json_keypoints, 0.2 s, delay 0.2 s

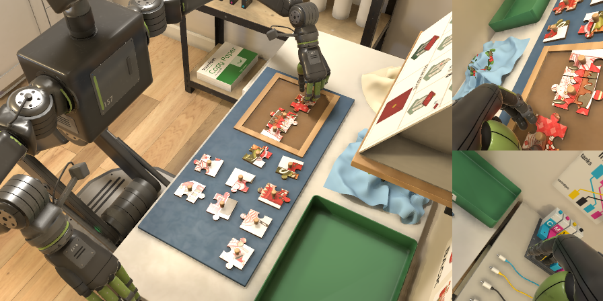R 441 -448 227, 0 0 -100, 100 0 0, 96, tips 15 -12 123, 21 106 124, 4 106 125, -13 107 122, -28 104 102. L 489 347 54, 0 0 -100, -77 64 0, 26, tips 15 -26 124, 24 -67 126, 6 -68 125, -10 -40 66, -22 -40 59. Base. Camera 792 -642 1010, -32 55 -77, 86 50 0
{"right": {"points": [441.0, -448.5, 347.0, 382.8, -448.4, 227.1, 498.8, -448.4, 226.9], "thumb": [15.0, -11.9, 123.1], "index": [21.1, 105.6, 124.2], "middle": [4.0, 106.2, 125.3], "ring": [-12.5, 106.7, 121.6], "little": [-28.1, 104.4, 102.2]}, "left": {"points": [489.2, 347.2, 173.9, 471.1, 361.7, 54.0, 506.3, 332.1, 53.9], "thumb": [14.9, -26.5, 124.1], "index": [24.2, -67.3, 125.5], "middle": [6.5, -67.6, 125.2], "ring": [-9.6, -40.3, 65.7], "little": [-21.5, -39.6, 59.2]}, "base": [0.0, 0.0, 0.000]}

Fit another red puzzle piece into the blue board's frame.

{"left": {"points": [490.1, 346.9, 161.0, 472.1, 361.4, 41.0, 507.2, 331.9, 40.9], "thumb": [15.0, -26.1, 124.1], "index": [24.2, -67.8, 125.6], "middle": [6.5, -67.7, 125.2], "ring": [-9.6, -40.3, 65.8], "little": [-21.3, -39.6, 59.3]}, "base": [0.0, -0.1, 0.000]}
